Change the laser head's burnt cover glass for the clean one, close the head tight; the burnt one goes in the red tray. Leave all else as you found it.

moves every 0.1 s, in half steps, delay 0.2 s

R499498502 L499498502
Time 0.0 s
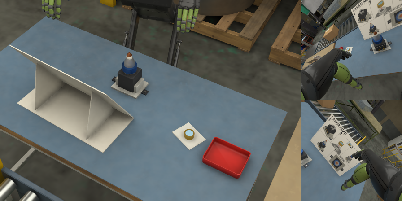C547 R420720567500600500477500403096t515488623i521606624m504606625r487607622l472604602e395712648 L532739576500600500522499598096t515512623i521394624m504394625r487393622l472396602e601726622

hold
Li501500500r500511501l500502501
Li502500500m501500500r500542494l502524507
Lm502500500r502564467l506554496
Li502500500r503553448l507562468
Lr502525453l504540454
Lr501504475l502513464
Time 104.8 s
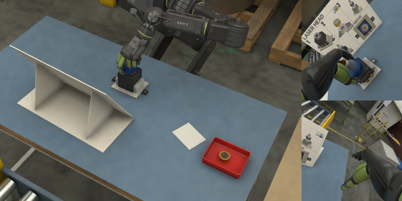C547 R372720589500600500429500429096t515488623i521606624m504606625r487607622l472604602e393712672 L482775549500600500570500572063t515492625i524414626m506414626r490460566l479461559e574729547

L502498505501392498500e381434497
L501498507501390498500
L501498507502390496500e395442519
L501500507502390496500e407438533
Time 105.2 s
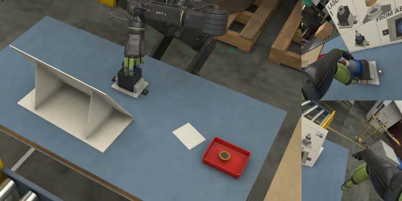C547 R372720589500600500429500429096t515488623i521606624m504606625r487607622l472604602e393712672 L482774549499600500499500600063t515492625i524414626m506414626r490460566l479461559e552715545

L500496504501416498500e434454530
L500496504500458500500
hold
hold
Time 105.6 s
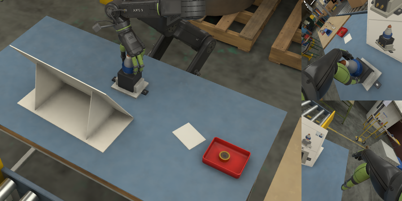C547 R372720589500600500429500429096t515488623i521606624m504606625r487607622l472604602e393712672 L482774550500600500432500573063t515492625i524414626m506414626r490460566l479461559e534704551

hold
Lt500496500i500504500m500505500
hold
Lt500496500i500504500m500505500
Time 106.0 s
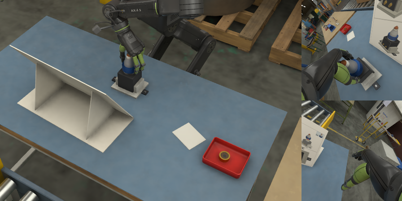C547 R372720589500600500429500429096t515488623i521606624m504606625r487607622l472604602e393712672 L482774550500600500428500570063t515492625i524414626m506414626r490460566l479461559e533703551

Lt500496500i500505500m500505500
Lt500501500i500501500m500501500
Lt500489499i499505499m500505498r500500499l500500499
Lt501477496i499511498m500510497r500500497l500500497
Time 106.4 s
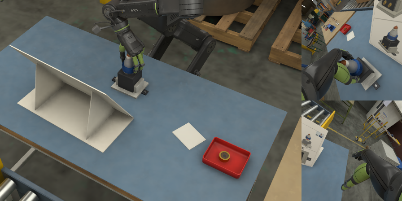C547 R372720589500600500429500429096t515488623i521606624m504606625r487607622l472604602e393712672 L482774550500600500428500570055t515489625i524419626m506419626r490460566l479461559e533703551

Lt502469494i499515498m500513496
L502498501500524500500t502473495i499513499m500511498r500500497
L503498499500566500500i499514498m500512497r500500497l501499498
L503498497500596500500t501478496i499513498m500510498l501499498e572516490
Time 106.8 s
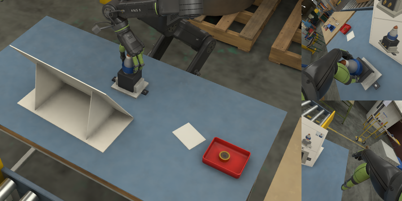C547 R372720589500600500429500429096t515488623i521606624m504606625r487607622l472604602e393712672 L482774550500600500429500571050t515486624i524420625m506422625r490460563l479461557e533703551

L503500497500608500500t501481497i499511499m500509498r500500497l501499498
L501500498500610500500t501483498i499509499m500507499r500500497l500500498e605544490
L501500498499608502500t501484498m500506499l500500498
L501498498499606502500t501486498i499508499r500499497l500500498
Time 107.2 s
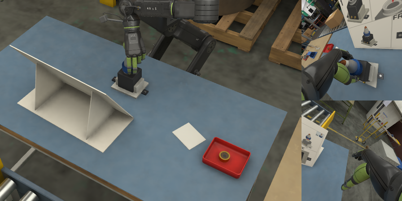C547 R372720590500600500429500429096t515488623i521606624m504606625r487607622l472604602e393712672 L482774550500600500482500598050t515487624i524420625m506423625r490460561l479460555e547707549

L500498500500604500500m500506499l500499498e604580507
L498500499500602500500t501487498m500505499
L497498501499596502500r499499499
L499498502499592502500
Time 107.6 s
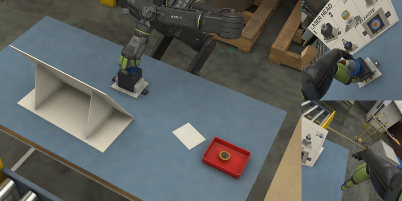C547 R372720589500600500429500429096t515488623i521606624m504606625r487607622l472604602e393712672 L482774549501600500564499577051t516487624i524420625m506422625r490459557l479459552e570722548

L497498501500590500500t500485498m500506499r500499499
L497498503500590500500
L498498504500592500500e491518490
L498498504500594500500r500499499
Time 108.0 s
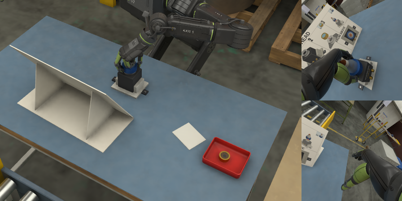C547 R372720589500600500429500429096t515488623i521606624m504606625r487607622l472604602e393712672 L481775549501600500596500527051t516487624i524420625m506422625r490458557l478459551e580734550

L498498504500596500500e457504474
L498498504500602500500
L498498505501606498500
L498498505501610498500e409478468
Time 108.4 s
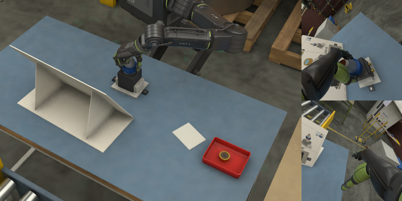C547 R372720589500600500429500429096t515488623i521606624m504606625r487607622l472604602e393712672 L481775549500600499588500452051t516487624i524420625m506422625r490457556l478459551e575736547

L499498506501610498500
L501498507500610500500
L501498507498608499500e405482486
L502498505498608499500t500487499
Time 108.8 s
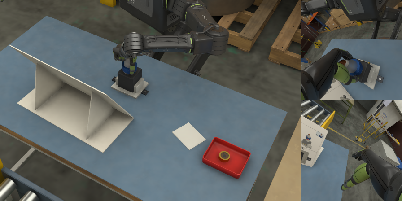C547 R372720589500600500429500429096t515488623i521606624m504606625r487607622l472604602e393712672 L480775549500600500526500403051t515487624i524420625m506422625r490457556l478459551e558733540

L502498505498592499500e425486497
L503498503500550500500
L502498501500516500500
Lt501485499
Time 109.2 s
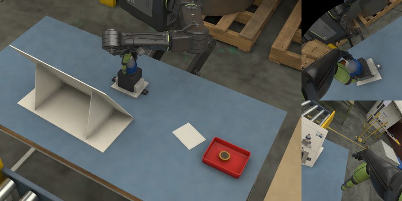C547 R372720589500600500429500429096t515488623i521606624m504606625r487607622l472604602e393712672 L480775550500600500457500410051t515487624i524420625m506422625r490457556l478459551e540730539

hold
Lt501491499i500505499m500504499
L501498503t500499500i500501500m500501500
Lt500502500i500498500m500498500
Lt500504500i500496500m500496500
Lt500505500i500494500m500492500r500501501l500501501
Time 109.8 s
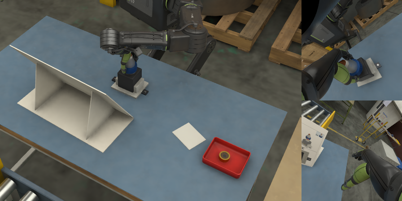C547 R372720589500600500429500429096t515488623i521606624m504606625r487607622l472604602e393712672 L480775550500600500455500411053t514488624i524419625m506422625r490457556l478459551e539730539

Li500496500r500503503l500501504
Lt501502500m500496500r500502506l500501503
Lr500501504l501501506
L502498501500484500500t501499500r500500503
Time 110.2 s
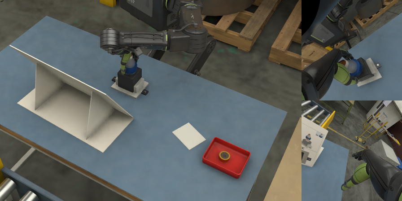C547 R372720589500600500429500429096t515488623i521606624m504606625r487607622l472604602e393712672 L481775550500600500455500411064t514493624i524414625m506414625r490459558l478460553e539730539

L500498500500442500500r500499504l501501504
L500498500500408500500l500500502e568504504
L501496498500394500500r499499503
L503496499500392500500r500500502l500500501
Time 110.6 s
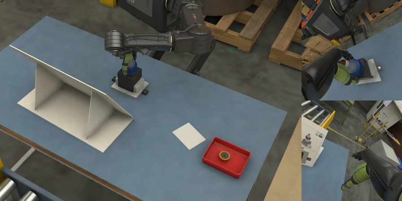C547 R372720589500600500429500429096t515488623i521606624m504606625r487607622l472604602e393712672 L480775550500600500482500402063t515492624i524414625m506414625r490460563l479461558e542731539

L503498499500392500500e595512522
L501498498499390502500r500501501
L503498499499390502500
L502496501501394503500
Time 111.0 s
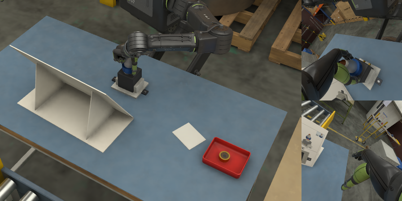C547 R372720589500600500429500429096t515488623i521606624m504606625r487607622l472604602e393712672 L481775549501600500557499418063t515492624i524414625m506414625r490459566l479461560e561732541

L502496501501400503500e560514529
L503498503500404500500
L503498503500408500500
L501498503500408500500
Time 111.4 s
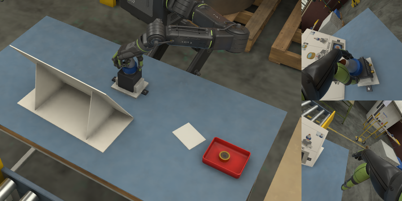C547 R372720589500600500429500429096t515488623i521606624m504606625r487607622l472604602e393712672 L481775549501600500596499472063t515492624i524414625m506414625r490460566l479461560e577736548

L501498503500408500500
L503498503500406500500e474466490
L503496503500404500500
L502496505500402500500e431432483
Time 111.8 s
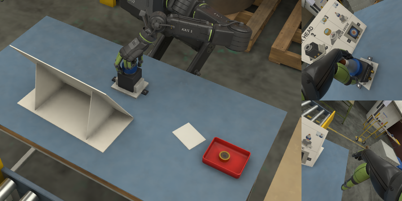C547 R372720589500600500429500429096t515488623i521606624m504606625r487607622l472604602e393712672 L482775549501600500588499547063t515492624i524414625m506414625r490460566l479461560e579736549

L500498504500396500500
L500498504499392497500
L502498505501392498500e382432494
L502498505501392498500
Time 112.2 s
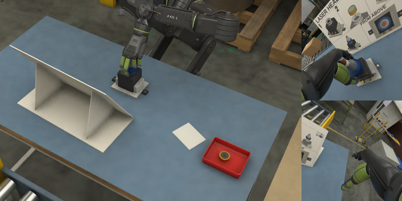C547 R372720589500600500429500429096t515488623i521606624m504606625r487607622l472604602e393712672 L482775549499600500534500594063t515492624i524414625m506414625r490460566l479461560e566723546

L502498505501390498500e393438518
L501500507502390496500e402440529
L499496506501404498500e423452530
L500496504501446498500
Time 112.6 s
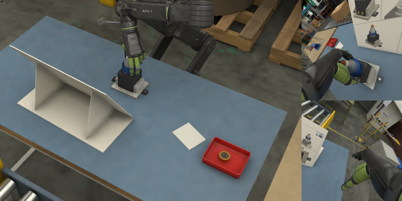C547 R372720589500600500429500429096t515488623i521606624m504606625r487607622l472604602e393712672 L482775550499600500456500590063t515492624i524414625m506414625r490460566l479461560e543710546

L501498503500482500500
hold
hold
L502498501t500492500i500509500m500508500
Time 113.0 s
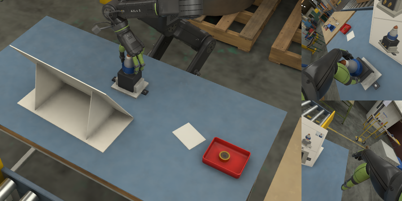C547 R372720589500600500429500429096t515488623i521606624m504606625r487607622l472604602e393712672 L482775550500600500428500569063t515492624i524414625m506414625r490460566l479461560e533704550

Lt500496500i500503500m500502500
Lt500499500
Li500501500m500505500
Li500501500m500505500
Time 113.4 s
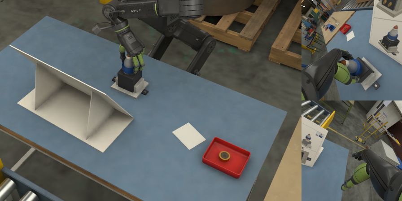C547 R372720589500600500429500429096t515488623i521606624m504606625r487607622l472604602e393712672 L482775550500600500428500570055t515489625i524419625m506418625r490460566l479461560e533704550

Li500501500
Lt500498500i500501500
Lt501485499i499507500m500506499r500500498l500500498
Lt501473496i499513499m500512497r500500497
Lt502468493i499516497m500515495l501500497
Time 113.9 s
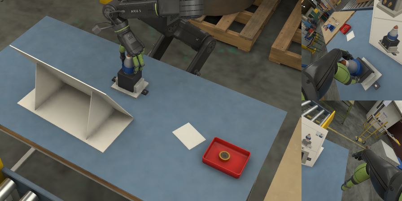C547 R372720589500600500429500429096t515488623i521606624m504606625r487607622l472604602e393712672 L482775550500600500428500570054t515490624i524419625m506422625r490460566l479461560e533704550

L502498501500512500500r500500497
L503498499500550500500t502468492i498518497m500517495r500500497l501499497
L503498499500584500500t502469493i498517498m500516496e557510495
L503498499500598500500t502470493i498516497m500515496r500500497l500500498
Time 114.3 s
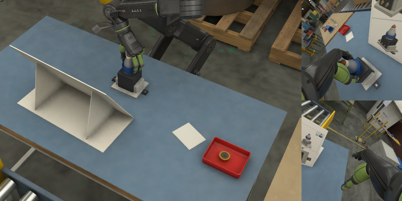C547 R372720589500600500429500429096t515488623i521606624m504606625r487607622l472604602e393712672 L482775550500600500434500575049t515487624i524421625m506423625r490460562l479461557e534704550

L501498498500600500500t502472494i499515497r500499497l500500498
L501498498499600502500t502474495i499514498m500513497l500500498e602546493
L500498500499600502500t502476495i499513498r500499498l500499498
L500498500500602500500t502476496i499512498m500512497r500499498l500499498
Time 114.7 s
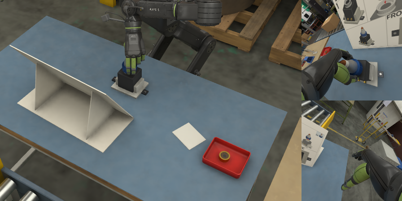C547 R372720589500600500429500429096t515488623i521606624m504606625r487607622l472604602e393712672 L482775549500600501500499600049t515487624i524421625m506423625r490460559l479460554e549709548

L500498500500602500500t501477496m500512497
L499498502499598502500t501478496l500499499e583574515
L499498502499596502500r499499499l500499499
L497498503499592502500
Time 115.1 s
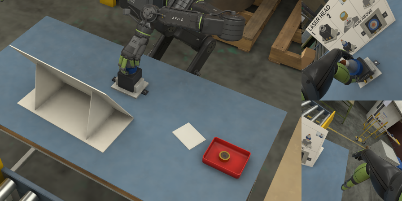C547 R372720589500600500429500429096t515488623i521606624m504606625r487607622l472604602e393712672 L482775549501600501568499574050t516487624i524421625m506423625r490459557l478459552e571724548

L497498503500590500500t501477496r499498499
L498498504500590500500
L498498504500592500500t501475496i498513499m499513497r500499500e486516487
L498498504500594500500
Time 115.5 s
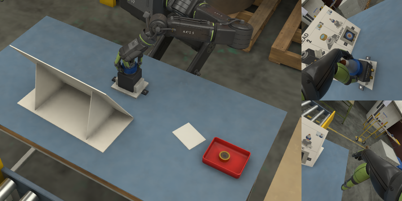C547 R372720589500600500429500429096t515488623i521606624m504606625r487607622l472604602e393712672 L481775549501600500599499516050t516487624i524421625m506423625r490457556l478458551e580734550

L498498504500598500500
L498498504500602500500i499514498
L499498506500602500500
L499498506500592500500e428484475
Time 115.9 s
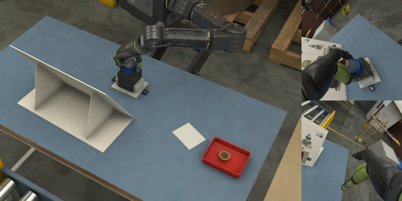C547 R372720589500600500429500429096t515488623i521606624m504606625r487607622l472604602e393712672 L481775549500600500585500448050t516486624i523420626m505423626r490457556l478458551e574735546

L500498504500574500500
L500498504500562500500
L502498505500556500500
L502498505498556499500e451490492
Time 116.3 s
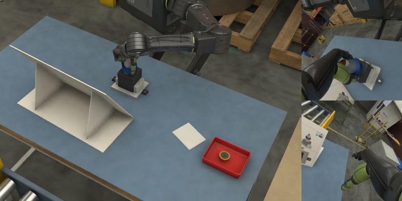C547 R372720589500600500429500429096t515488623i521606624m504606625r487607622l472604602e393712672 L480775549500600500540500408050t516486625i523421626m505423626r490457556l478458551e560732541

L503498503498558499500t498476496
L503498503500558500500e448490494
L505498504500558500500t495475495m501511496e451484498
L505498502498560499500
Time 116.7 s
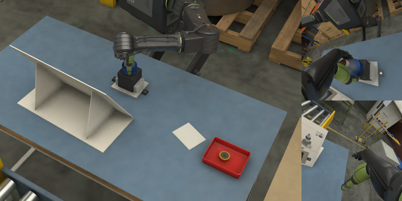C547 R372720589500600500429500429096t515488623i521606624m504606625r487607622l472604602e393712672 L480775550500600500500500400049t520487625i523420626m505424626r490457556l478458551e550731539

L505498502498558499500t490475495m502510497
L504498502500544500500t487474495i500515498
L504498502500524500500t485474494
L504498500498510499500t483474494
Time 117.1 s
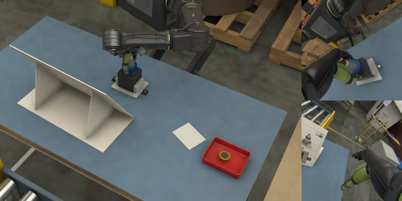C547 R372720589500600500429500429096t515488623i521606624m504606625r487607622l472604602e393712672 L480775550500600500461500408049t524487624i523421626m504425625r490457556l478458551e541729539

hold
Lt494477496i500514498
Lt497489499i500507499m501505499
Lt502500500i499500500m500499500
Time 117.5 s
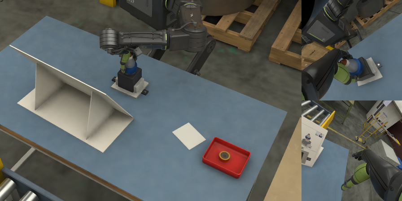C547 R372720590500600500429500429096t515488623i521606624m504606625r487607622l472604602e393712672 L480775551500600500456500410048t515486624i523420626m504425625r490457556l478458551e539729539

Lt502502500i500497500m500497500
Lt502504500i500495500m500495500
Lt501510500i500488500m500486500r500502502l500501502
Lt500511500i500491500m502485500r500502504
L501498503t499507500i500495500m502490500r500502507l501502505
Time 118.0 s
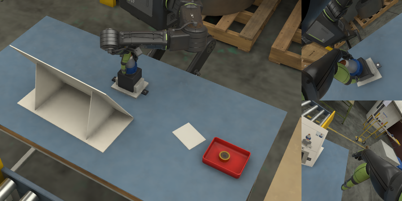C547 R372720589500600500429500429096t515488623i521606624m504606625r487607622l472604602e393712672 L481775550500600500455500411056t516490625i523416626m504421625r490457556l478458551e539729539

Lt499501500m502498500l501501503
L501484503500496500500r500500503l501502504e503490503
L501462503500488500500r500500502l501502503e504480506
L501436503500478500500r500500502l501501503e508474508
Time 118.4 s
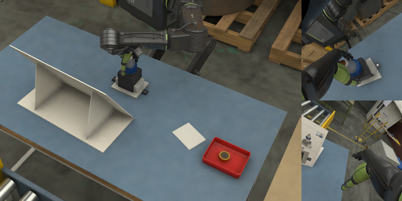C547 R372720589500600500429500429096t515488623i521606624m504606625r487607622l472604602e393712672 L481775550500600500455500411075t516498625i523409626m506408625r490459562l478460555e539729539

L501412503500470500500r500500502e511468509
L511402496500460500500r500500502e525466513
L526402490500450500500l500500501e544470515
L545412483500442500500
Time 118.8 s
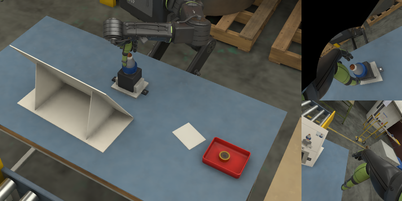C547 R372720589500600500429500429096t515488623i521606624m504606625r487607622l472604602e393712672 L481760550500600500472500404073t515497625i523409626m506410626r490459565l479461559e541724540

L559420476500434500500
L557438475500442500500
L541456481500458500500
L522472490500474500500
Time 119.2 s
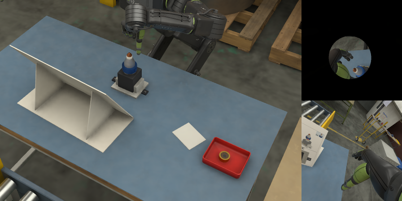C547 R372720589500600500429500429096t515488623i521606624m504606625r487607622l472604602e393712672 L491742545500600500516500401073t515497625i523409626m506410626r490459566l479462559e554719544

hold
hold
hold
hold
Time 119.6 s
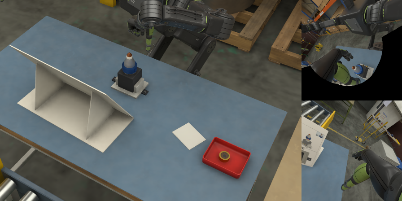C547 R372720589500600500429500429096t515488623i521606624m504606625r487607622l472604602e393712672 L495737543500600500532500405073t515497625i523409626m506410626r490459566l479462559e560720545

hold
hold
L500498504
hold
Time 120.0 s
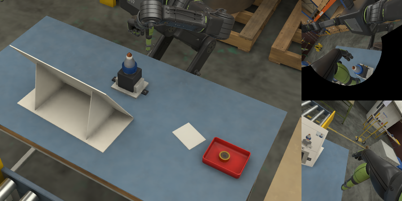C547 R372720589500600500429500429096t515488623i521606624m504606625r487607622l472604602e393712672 L495738543500600500532500405073t515497625i523409626m506410626r490459566l479462559e560720545

hold
hold
hold
hold
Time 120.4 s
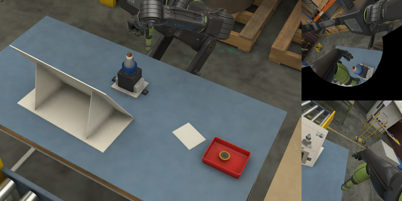C547 R372720589500600500429500429096t515488623i521606624m504606625r487607622l472604602e393712672 L495738543500600500531500405073t515497625i523409626m506410626r490459566l479462559e560720545

done
